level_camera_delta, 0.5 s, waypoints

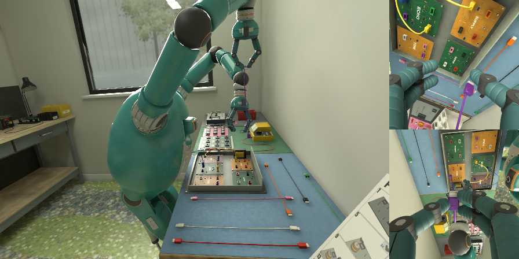R 187 8 817, 3 98 19, -99 0 15, 9, tips 0 -14 145, 12 12 146, -12 12 146. L 186 296 953, -12 94 -32, 96 19 20, 41, tips 0 30 145, 12 -29 146, -12 -29 146. Base. Camera 501, -2 28 96, 100 8 0

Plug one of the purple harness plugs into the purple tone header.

R480502534494499501491t500512495i500491497m500493497 L500500500500502500499t500500500i500500500m500500500 B500500500
